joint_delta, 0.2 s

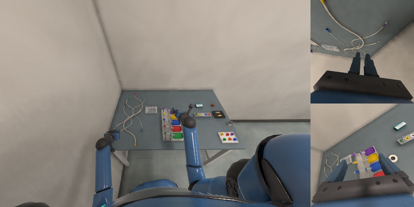R joints 8 -5 121 0 -61 -160, 567 -281 1070, 81 -11 -58, -32 -91 -28, 94. L joints 7 -8 108 15 -56 -21, 538 223 953, 71 -13 -70, 18 98 0, 16. Torso joints 794. Base. Camera 106 -13 1718, 66 -11 -74, -16 -99 0

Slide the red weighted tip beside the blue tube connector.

R502499502502500498500 L498498503498500502500 B534511474
